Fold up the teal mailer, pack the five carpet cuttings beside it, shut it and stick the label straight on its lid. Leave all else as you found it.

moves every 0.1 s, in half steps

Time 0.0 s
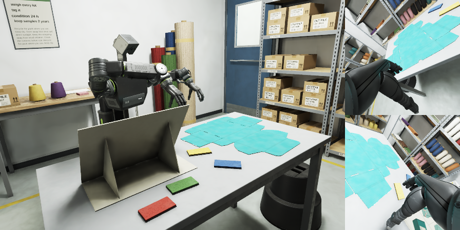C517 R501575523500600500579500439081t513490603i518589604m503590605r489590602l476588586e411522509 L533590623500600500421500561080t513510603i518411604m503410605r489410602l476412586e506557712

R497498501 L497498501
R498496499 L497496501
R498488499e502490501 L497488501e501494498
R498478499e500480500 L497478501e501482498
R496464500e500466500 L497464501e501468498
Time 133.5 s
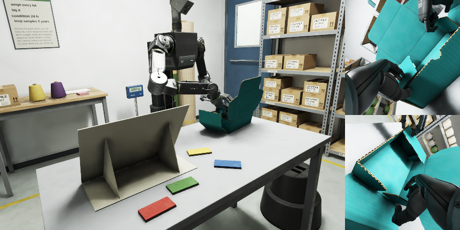C517 R564606546497594467583521552027t513512591i513567591m505537562r492534555l482533550e477544532 L586602603540590484441539571032t513481604i517435605m503438605r490442602l477440592e561568703

R499526493 L504506502t500501500r500501500
R500514496 Lt500501500i501504500l500501500
Ll500501500
Li501503500
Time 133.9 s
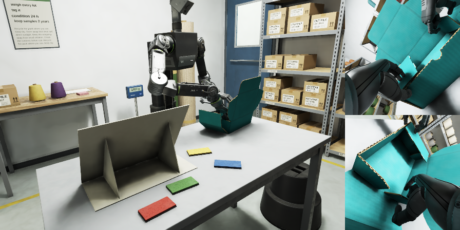C517 R564609546497594467583521552027t513512591i513567591m505537562r492534555l482533550e477545532 L586602603540590484441538571033t512483604i517435605m503439605r490443602l477441592e561568702

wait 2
Rt500505500i500495500
hold
Ri500495500
Ri501495500
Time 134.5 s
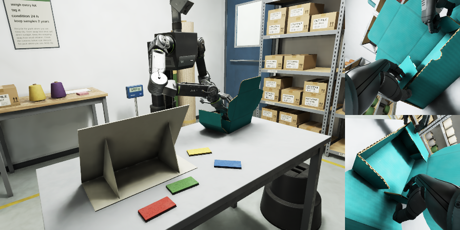C517 R564609545497594467583521552020t513517591i514562591m505537562r492534555l482533550e477545532 L586602603540590484441538571033t512483604i518436605m503439605r490443602l477442592e561568702

Ri500495500 Lt500501500
Rt501501500i501495500
Rt501503500i501495501
Rt501504500i501495501
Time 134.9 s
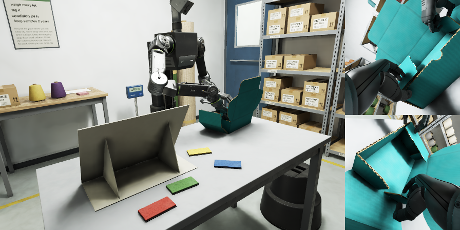C517 R564609545497594467583521552015t514518591i515556591m505537562r492534555l482533550e477545532 L586602603540590484441538571034t512484604i518436605m503439605r490443602l477442592e561568702

Rt500504500i500495500
Rt500504500i500494500
Rt500504500i500494500
Ri501495500
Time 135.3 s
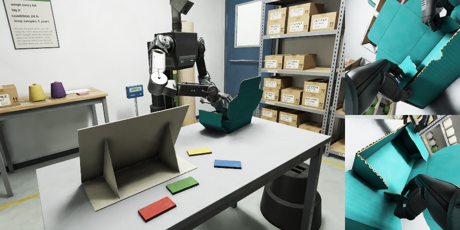C517 R564609545497594467583521552007t514523591i515549592m505536562r492534555l482533550e477545532 L586602603540590484441538571034t512484604i518436605m503439605r490443602l477442592e561568702

Rt501504500i501494500
Rt500504499i501494499
hold
Rt500504500
